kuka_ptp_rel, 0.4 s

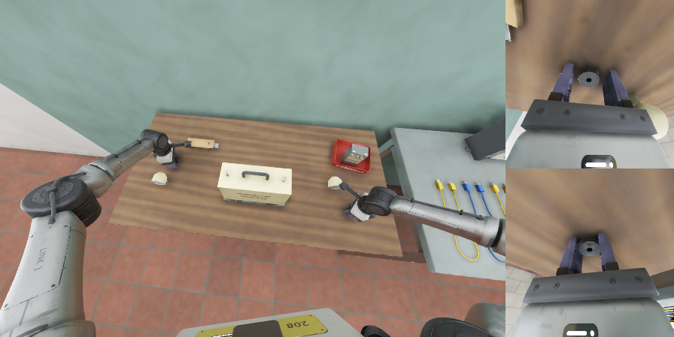R joints 43 80 -90 115 58 -53 3, 298 -437 15, 0 0 -100, 68 -74 0, 30. L joints 69 33 -101 54 89 -62 -65, 622 326 18, 0 0 -100, -100 -4 0, 50. Torso joints 371. Base. Head -7 66. Camera 219 -7 737, 41 -5 -91, -11 -99 0

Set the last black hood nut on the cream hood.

R: PTP_REL {A1 0.00, A2 0.05, A3 -0.01, A4 0.00, A5 0.01, A6 0.02, A7 -0.04}
R: GRIP(0.0)
L: PTP_REL {A1 -0.24, A2 -0.18, A3 0.06, A4 -0.36, A5 0.02, A6 0.15, A7 -0.20}
L: GRIP(10.1)
